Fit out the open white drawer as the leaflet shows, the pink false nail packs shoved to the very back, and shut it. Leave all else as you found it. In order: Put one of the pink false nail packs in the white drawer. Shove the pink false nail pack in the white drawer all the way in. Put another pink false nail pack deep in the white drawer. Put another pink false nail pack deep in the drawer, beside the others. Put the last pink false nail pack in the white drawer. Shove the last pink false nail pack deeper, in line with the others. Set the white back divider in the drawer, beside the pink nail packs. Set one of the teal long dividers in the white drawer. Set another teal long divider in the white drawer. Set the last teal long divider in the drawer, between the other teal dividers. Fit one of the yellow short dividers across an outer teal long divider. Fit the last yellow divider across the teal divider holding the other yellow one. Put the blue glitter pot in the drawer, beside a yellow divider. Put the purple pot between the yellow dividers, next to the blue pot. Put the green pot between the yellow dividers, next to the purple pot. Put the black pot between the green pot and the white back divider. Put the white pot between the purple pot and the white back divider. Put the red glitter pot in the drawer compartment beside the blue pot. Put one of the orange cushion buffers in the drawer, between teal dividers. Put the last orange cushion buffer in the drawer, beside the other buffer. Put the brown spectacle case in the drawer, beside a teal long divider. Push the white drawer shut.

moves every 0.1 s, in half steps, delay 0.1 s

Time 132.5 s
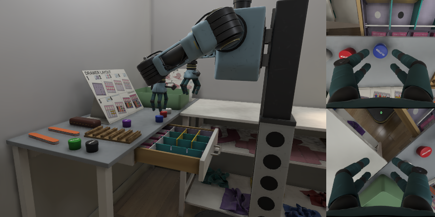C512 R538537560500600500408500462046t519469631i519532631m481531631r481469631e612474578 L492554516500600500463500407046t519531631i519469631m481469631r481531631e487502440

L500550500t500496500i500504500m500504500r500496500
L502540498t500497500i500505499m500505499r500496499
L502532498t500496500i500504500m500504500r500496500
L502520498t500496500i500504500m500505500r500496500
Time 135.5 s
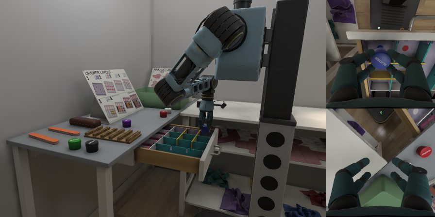C512 R538537560500600500408500462046t519469631i519532631m481531631r481469631e612474578 L551572496499600500463499407024t519520630i519480630m481481630r481520630e502521437

L500514500
L502532500502500500500
L502548500
L502554498
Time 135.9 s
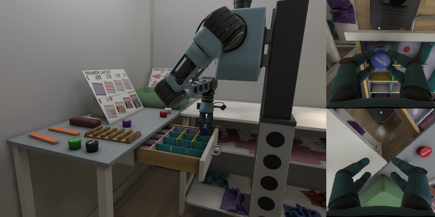C512 R538537560500600500408500462046t519469631i519532631m481531631r481469631e612474578 L551575496500600500463500407024t519520630i519480630m481481630r481520630e503522437

L500548498
L499536496t499496499i500508498m500507498r500492498
L500520498t500499499i500503499m500502499r500497499
Lt500501500i500499500m500499500r500501500
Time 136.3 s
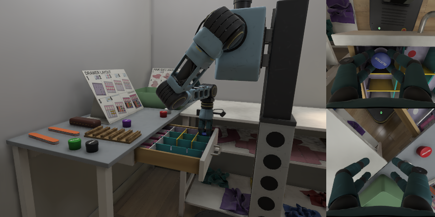C512 R538537560500600500408500462046t519469631i519532631m481531631r481469631e612474578 L551583496500600500463500407024t519521630i519480630m481481630r481520630e504523436

Lt500502500i500498500m500498500r500502500
hold
hold
hold
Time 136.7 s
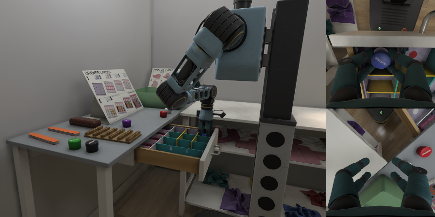C512 R538537560500600500408500462046t519469631i519532631m481531631r481469631e612474578 L551583496500600500463500407029t519523630i519478631m481479630r481522630e505524435

L500482498
L495464497t500506500i500494500m500493500r500506500
L471450496t500508500i500492500m500491500r500508500
L441444495t500507501
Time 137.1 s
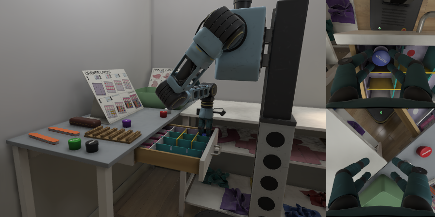C512 R538537560500600500408500462046t519469631i519532631m481531631r481469631e612474578 L551581496500600500463500407031t519524630i519477631m481478630r481523630e504523435

L402448493
L375454493i500497501m500497501
L359458492i500498500
L355460491
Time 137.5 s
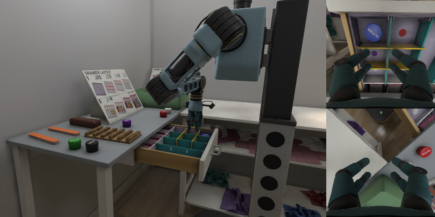C512 R538537560500600500408500462046t519469631i519532631m481531631r481469631e612474578 L534571496500600500463500407045t519531631i519470631m481470631r481530630e496519431

L355460491r500501501
L355460491e449452458
L355460491e454450463
L353460491
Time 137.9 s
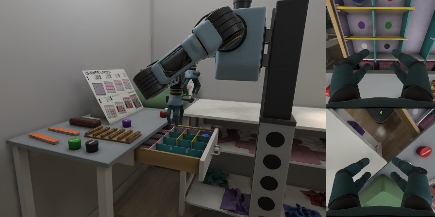C512 R538537560500600500408500462046t519469631i519532631m481531631r481469631e612474578 L509565495500600500463500407046t519531631i519469631m481469631r481531631e486512423

L353460491
L353460491
L355460491
L355460491
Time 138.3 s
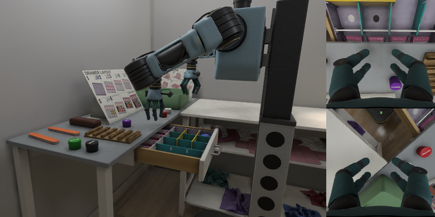C512 R538537560500600500408500462046t519469631i519532631m481531631r481469631e612473578 L484558494500600500463500407046t519531631i519469631m481469631r481531631e479504417

L357460490
L365462491
L394468493
L424478494
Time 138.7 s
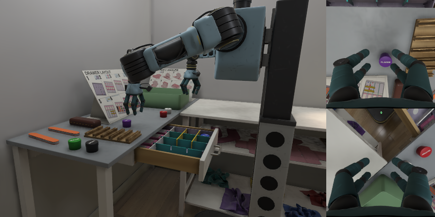C512 R538537560500600500408500462046t519469631i519532631m481531631r481469631e612473578 L460552492501600500463501407046t519531631i519469631m481469631r481531631e476498417

L459488496
L481494497
hold
hold
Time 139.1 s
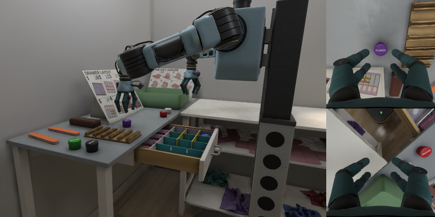C512 R538537560500600500408500462046t519469631i519532631m481531631r481469631e612473578 L452550492500600500463500407046t519531631i519469631m481469631r481531631e475495419

hold
L502512498
L502524498
L504542497
L504554497t500496500i500504500m500504499r500495499
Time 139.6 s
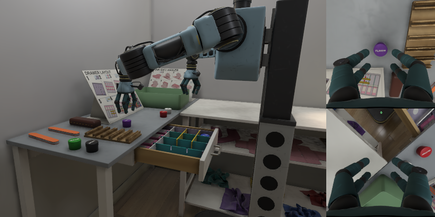C512 R538537560500600500408500462046t519469631i519532631m481531631r481469631e612473578 L452551492500600500463500407046t519531631i519469631m481469631r481531631e476496419

L501556496i500505500m500506499r500494499
L502550498500500500500i500504500m500504500r500496500
L501540496t500497499i500504499m500505499r500495499
L502532498t500499500i500500501m500500501r500500501
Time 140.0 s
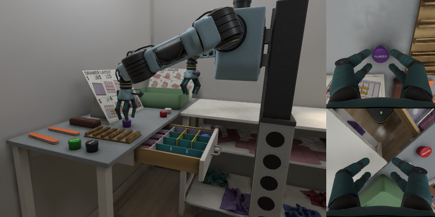C512 R538537560500600500408500462046t519469631i519532631m481531631r481469631e612473578 L453560492500600500463500407039t519527631i519472631m481473631r481527631e477499419

L501520496i500500501
Lm500499500r500501500
L502502498
Lt500495500i500506500m500506500r500494500
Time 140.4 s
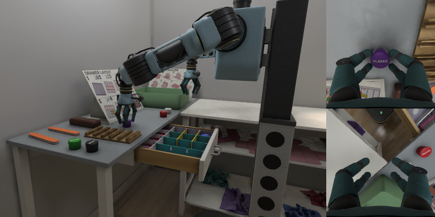C512 R538537560500600500408500462046t519469631i519532631m481531631r481469631e612473578 L453565492500600500463500407038t519527631i519473631m481473631r481527631e478501420

Lm500505500r500495500
Lt500495500i500506499m500505500
Lt500499500m500502500
Lt500496499i500507498m500507498r500493498
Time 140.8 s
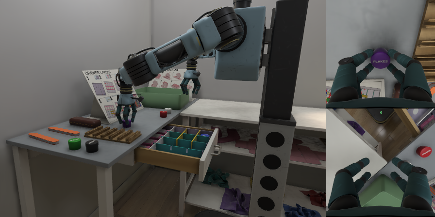C512 R538537560500600500408500462046t519469631i519532631m481531631r481469631e612473578 L453565492500600500463500407028t519522631i519478631m481477631r481522631e478501420

Lt500493498i500512497m500512497r500489497
L502496498i500511497r500489497
L502482498m500510497
L506468499t500494498r500489497
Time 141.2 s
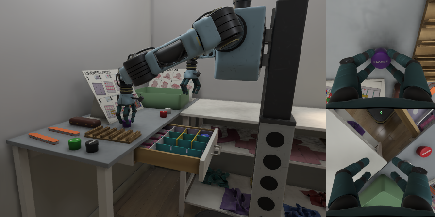C512 R538537560500600500408500462046t519469631i519532631m481531631r481469631e612473578 L453565492500600500463500407024t519520631i519481631m481480631r481520631e478501420

L533464503e493488493
L568470505t499493498i500510497e494494491
L603482510r500489496
L626492514i500511496m500511496r500488496
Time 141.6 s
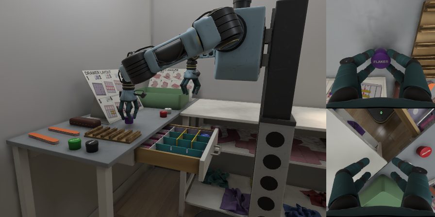C512 R538537560500600500408500462046t519469631i519532631m481531631r481469631e612473578 L457560493500600500463500407023t519520630i519481631m481480631r481520631e477499418

L636498515
L640500516
L642502516
L643502518
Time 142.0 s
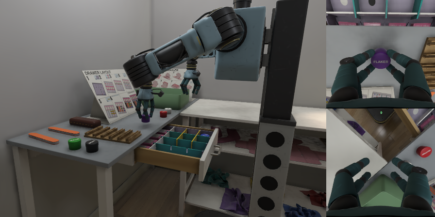C512 R538537560500600500408500462046t519469631i519532631m481531631r481469631e612473578 L479559495499600500463500407023t519520630i519481630m481480631r481520631e479503419

L645502518
L642502516
L642502516
L640502516
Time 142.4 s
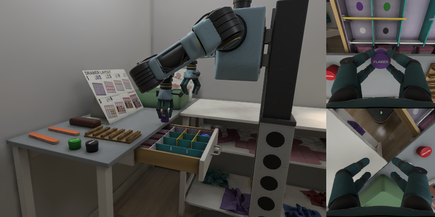C512 R538537560500600500408500462046t519469631i519532631m481531631r481469631e612474578 L503559499499600500463500407023t519520630i519481630m481481631r481520631e483508425

L638504515
L630508514
L601530510e541520542
L568552507
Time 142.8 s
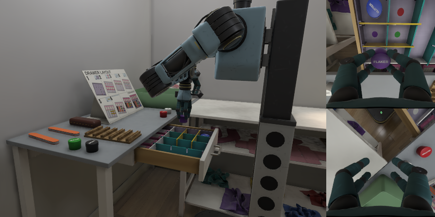C512 R538537560500600500408500462046t519469631i519532631m481531631r481469631e612474578 L523560501499600500463500407023t519520630i519481630m481481631r481520631e491512434

L533560503
L514552498
L504532497
hold
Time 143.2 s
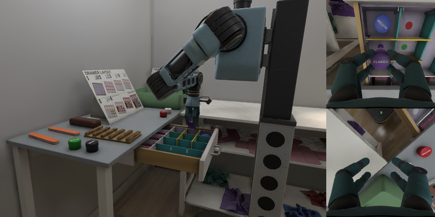C512 R538537560500600500408500462046t519469631i519532631m481531631r481469631e612474578 L534569503500600500463500407023t519520630i519481630m481481631r481520631e496515437

L500504498
hold
hold
hold
L502514498
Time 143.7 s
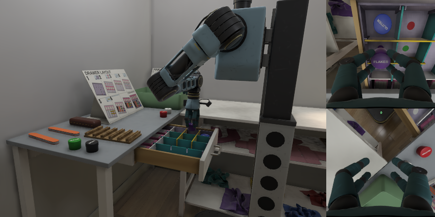C512 R538537560500600500408500462046t519469631i519532631m481531631r481469631e612474578 L534571503500600500463500407023t519520630i519481630m481481631r481520631e496516437

L502532498
L502548498
L500556498
L500550498
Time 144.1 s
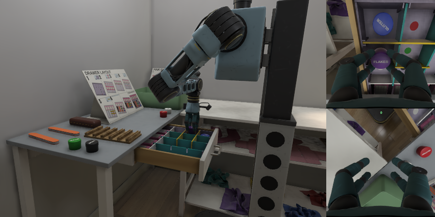C512 R538537560500600500408500462046t519469631i519532631m481531631r481469631e612474578 L535577503500600500463500407023t519520630i519481630m481481631r481520631e497517436

L500538498t500495498i500508497m500508497r500491497
L499522496t500498499i500503499m500503499r500497499
Lt500501500i500499500m500499500r500501500
Lt500503500i500497500m500497500r500503500
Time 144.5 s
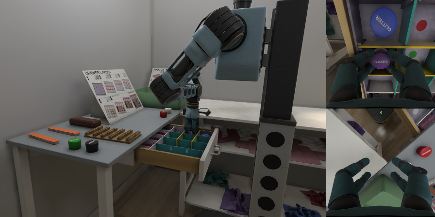C512 R538537560500600500408500462046t519469631i519532631m481531631r481469631e612474578 L534583503500600500463500407024t519520630i519480631m481480631r481520631e499519436

Lt500503500r500503500
L502498498
hold
Li500499500m500499500
Li500498500m500498500r500501500
Lt500501500
Lt500501500
Lt500501500
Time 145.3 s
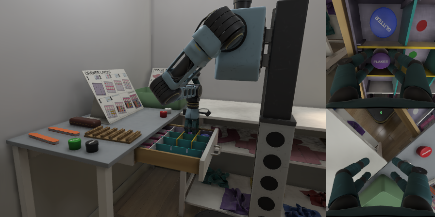C512 R538537560500600500408500462046t519469631i519532631m481531631r481469631e612474578 L534583503500600500463500407033t519524630i519476631m481475631r481524631e499519436

Lt500501500
L500490498t500501500
L500474498t500500501
L500454498
L497434496
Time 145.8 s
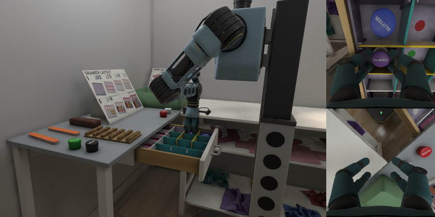C512 R538537560500600500408500462046t519469631i519532631m481531631r481469631e612474578 L534581503500600500463500407033t519525631i519476631m481475631r481524631e498519436

L477432481t500506500i500493500m500494500r500507500
L443442460
L411458439m500494500
L391470424
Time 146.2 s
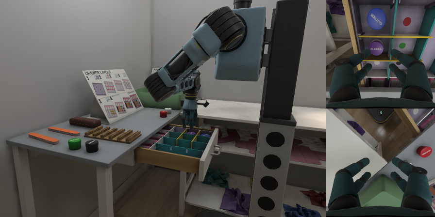C512 R538538560500600500408500462046t519469631i519532631m481531631r481469631e612474578 L529570499500600500463500407043t519530631i519471631m481471631r481529631e494516433

L382476418t500501500e439464396
L379478414e447458393
L377478414
L377478414
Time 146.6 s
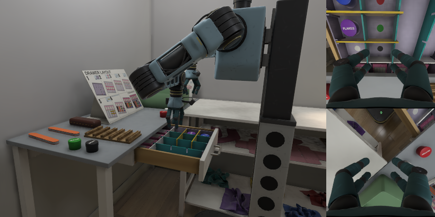C512 R538537560500600500408500462046t519469631i519532631m481531631r481469631e612474578 L509566486500600501463501407046t519531631i519469631m481469631r481531631e483511416

L375478415
L377476414
L377476414
L377476414
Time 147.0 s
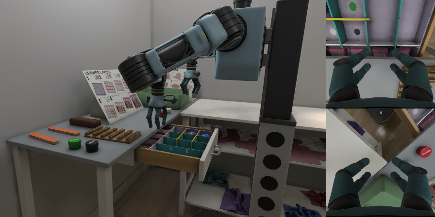C512 R538537560500600500408500462046t519469631i519532631m481531631r481469631e612473578 L488562472500600501463501407046t519531631i519469631m481469631r481531631e479503398

L377478416
L377478416
L379478416
L379478414
